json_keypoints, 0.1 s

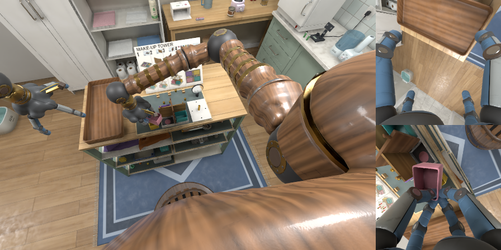R 563 10 1004, 15 -18 -97, 3 98 -18, 3, tips 0 -13 179, 13 1 179, 0 10 178, -12 1 179. L 664 352 1161, 40 3 -91, -52 -81 -26, 195, tips 0 110 179, 110 0 179, 0 -110 179, -110 0 179. Camera 63 -23 1729, 44 -19 -88, -40 -91 0
{"right": {"points": [546.0, 31.5, 1120.7, 563.1, -1.2, 1005.9, 563.8, 21.5, 1001.9], "thumb": [0.0, -12.6, 179.0], "index": [12.5, 0.7, 178.9], "middle": [-0.4, 10.1, 178.4], "ring": [-11.7, 1.0, 178.6]}, "left": {"points": [615.8, 348.9, 1270.4, 608.5, 264.7, 1133.1, 720.4, 440.3, 1188.4], "thumb": [0.0, 109.7, 178.8], "index": [109.8, 0.0, 178.8], "middle": [0.0, -109.7, 178.8], "ring": [-109.8, 0.0, 178.8]}}

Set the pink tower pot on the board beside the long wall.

{"right": {"points": [526.0, 5.5, 1115.0, 550.2, -24.1, 1000.8, 546.2, -4.9, 996.8], "thumb": [0.0, -2.4, 173.2], "index": [-3.5, -2.3, 168.9], "middle": [1.6, -1.9, 171.4], "ring": [3.3, -4.0, 169.6]}, "left": {"points": [615.8, 348.8, 1270.6, 608.5, 264.8, 1133.1, 720.3, 440.3, 1188.6]}}
